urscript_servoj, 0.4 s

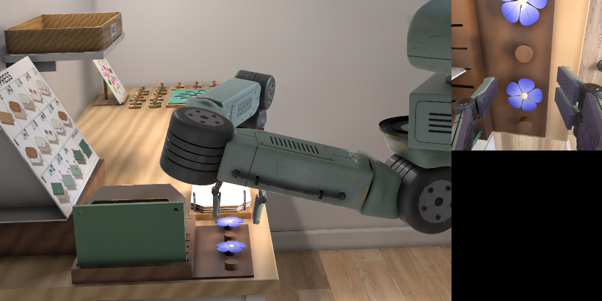R joints -41 105 79 124 80 93 -20, 615 -135 74, 14 7 -99, -88 -44 -16, 68. Torso joints 591. Base. Camera -13 1129 587, 44 -86 -27, -89 -45 -3
servoj([-0.7184, 1.8333, 1.3858, 2.1601, 1.4013, 1.6305, -0.3566])
rq_move(110)
set_torso([0.591])
set_base([0.000, 0.000, 0.0000])

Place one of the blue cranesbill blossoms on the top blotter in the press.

servoj([-0.8667, 1.7703, 1.3819, 2.1457, 1.3052, 1.6149, -0.2099])
